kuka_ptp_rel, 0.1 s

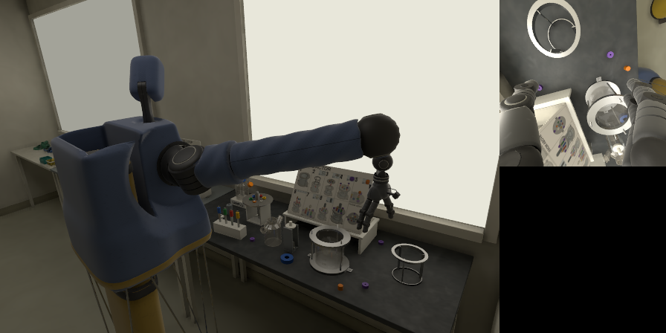R joints 117 59 -129 95 -73 12 -45, 745 -553 257, -1 1 -100, -98 21 2, 152, tips 0 -92 177, 15 89 178, -15 90 178. Torso joints 809. Base. Camera -448 -1109 954, 63 71 -33, 73 -68 -6

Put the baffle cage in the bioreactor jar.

PTP_REL {A1 -0.78, A2 -0.35, A3 -0.76, A4 -3.02, A5 0.93, A6 0.68, A7 -2.19}
